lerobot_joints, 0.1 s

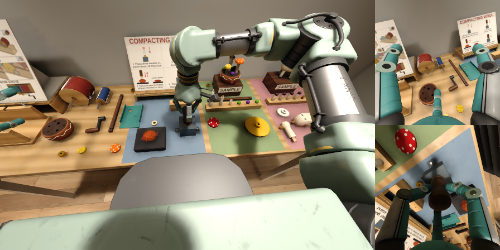R joints 102 20 -95 110 133 -103 2, 423 -36 122, 0 0 -100, -48 88 0, 33, tips 0 -21 148, 24 14 147, -23 13 147. L joints 0 45 64 129 -124 99 -107, 384 480 271, 95 -24 -20, -16 -92 35, 142, tips 0 82 147, 71 -41 147, -71 -41 147. Torso joints 279. Base. Head -5 55. Camera 96 -4 503, 57 -5 -82, -9 -100 0
{"right_j1.pos": 102.3, "right_j2.pos": 20.3, "right_j3.pos": -94.9, "right_j4.pos": 110.2, "right_j5.pos": 132.7, "right_j6.pos": -103.0, "right_j7.pos": 2.4, "right_grip.pos": 23, "right_thumb_x.pos": 0.0, "right_thumb_y.pos": -20.6, "right_thumb_z.pos": 147.6, "right_index_x.pos": 23.7, "right_index_y.pos": 13.6, "right_index_z.pos": 147.1, "right_middle_x.pos": -22.5, "right_middle_y.pos": 13.1, "right_middle_z.pos": 147.2, "left_j1.pos": -0.4, "left_j2.pos": 44.9, "left_j3.pos": 63.9, "left_j4.pos": 129.3, "left_j5.pos": -123.9, "left_j6.pos": 98.7, "left_j7.pos": -106.7, "left_grip.pos": 100, "left_thumb_x.pos": 0.0, "left_thumb_y.pos": 82.0, "left_thumb_z.pos": 146.6, "left_index_x.pos": 71.1, "left_index_y.pos": -41.0, "left_index_z.pos": 146.5, "left_middle_x.pos": -71.1, "left_middle_y.pos": -41.0, "left_middle_z.pos": 146.5, "t1.pos": 278.8, "forward.pos": 0.0, "left.pos": 0.0, "turn_left.pos": 0.0, "pan.pos": -5.1, "tilt.pos": 54.8}

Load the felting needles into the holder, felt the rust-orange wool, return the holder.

{"right_j1.pos": 102.3, "right_j2.pos": 20.3, "right_j3.pos": -94.9, "right_j4.pos": 110.2, "right_j5.pos": 132.8, "right_j6.pos": -103.0, "right_j7.pos": 2.4, "right_grip.pos": 10, "right_thumb_x.pos": 0.0, "right_thumb_y.pos": -3.3, "right_thumb_z.pos": 138.2, "right_index_x.pos": -1.5, "right_index_y.pos": -0.5, "right_index_z.pos": 133.8, "right_middle_x.pos": 1.8, "right_middle_y.pos": -1.1, "right_middle_z.pos": 133.9, "left_j1.pos": -0.4, "left_j2.pos": 44.9, "left_j3.pos": 63.9, "left_j4.pos": 129.3, "left_j5.pos": -123.9, "left_j6.pos": 98.7, "left_j7.pos": -106.7, "left_grip.pos": 100, "left_thumb_x.pos": 0.0, "left_thumb_y.pos": 82.0, "left_thumb_z.pos": 146.6, "left_index_x.pos": 71.1, "left_index_y.pos": -41.0, "left_index_z.pos": 146.5, "left_middle_x.pos": -71.1, "left_middle_y.pos": -41.0, "left_middle_z.pos": 146.5, "t1.pos": 278.8, "forward.pos": 0.0, "left.pos": -0.2, "turn_left.pos": 0.0, "pan.pos": -5.1, "tilt.pos": 54.7}
